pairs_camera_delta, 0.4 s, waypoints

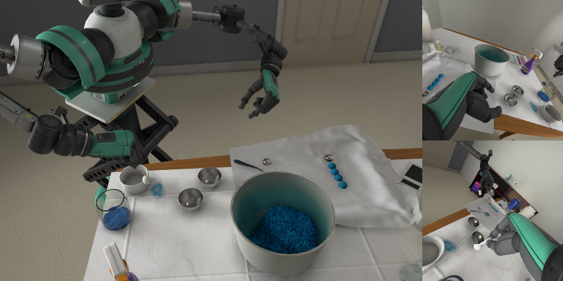R -184 54 806, 32 64 70, 88 -47 3, 0, tips 15 39 124, 17 50 125, 6 45 63, -10 43 56, -22 42 51. L 109 -92 976, -68 72 16, -46 -58 67, 22, tips 15 -21 124, 15 -73 126, 7 -43 74, -10 -40 66, -22 -39 60. Camera 763, -5 -75 -66

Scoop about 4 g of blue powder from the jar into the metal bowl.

R: position x=-81 y=+14 z=-15 rotation rx=-4.8 ry=-9.0 rz=+10.3 thumb thumb_x=+4 thumb_y=+17 thumb_z=-6 index index_x=+3 index_y=-16 index_z=-7 middle middle_x=+0 middle_y=+0 middle_z=+0 ring ring_x=+0 ring_y=-1 ring_z=+0 little little_x=+0 little_y=+0 little_z=+0 | L: position x=+0 y=+0 z=+0 grip=+1 thumb thumb_x=+0 thumb_y=+1 thumb_z=+0 index index_x=+0 index_y=+0 index_z=+0 middle middle_x=+0 middle_y=+0 middle_z=-1 ring ring_x=+0 ring_y=+0 ring_z=+0 little little_x=+0 little_y=+0 little_z=+0
